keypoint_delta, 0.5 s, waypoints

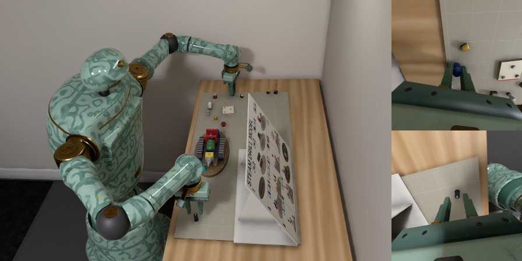R -110 1087 873, 0 100 -1, -99 0 13, 29. L 68 1121 1612, -1 100 0, -38 0 -92, 18. Base. Camera 1152, -6 64 76, 100 10 0

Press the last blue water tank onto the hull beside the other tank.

R500500500505500499496500500 L489476471505500518496500483 B500500500
